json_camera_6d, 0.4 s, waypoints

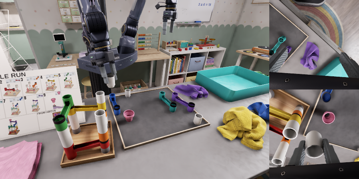R -104 -45 592, 19 93 33, 69 -36 63, 35. L 222 -386 914, -1 87 50, 56 -41 72, 110. Base. Camera 1298, 1 -87 -50
{"right": {"position": [-0.104, -0.045, 0.592], "rotation": [-0.698, -0.111, 0.707, 0.691, -0.362, 0.626], "gripper": 0.035}, "left": {"position": [0.222, -0.386, 0.914], "rotation": [-0.830, -0.283, 0.480, 0.557, -0.412, 0.721], "gripper": 0.110}, "base": [0.000, 0.000, 0.000]}

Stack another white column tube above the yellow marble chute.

{"right": {"position": [-0.144, -0.033, 0.553], "rotation": [-0.581, -0.159, 0.798, 0.799, -0.298, 0.523], "gripper": 0.030}, "left": {"position": [0.222, -0.386, 0.913], "rotation": [-0.830, -0.283, 0.480, 0.557, -0.411, 0.721], "gripper": 0.110}, "base": [0.000, 0.000, 0.000]}
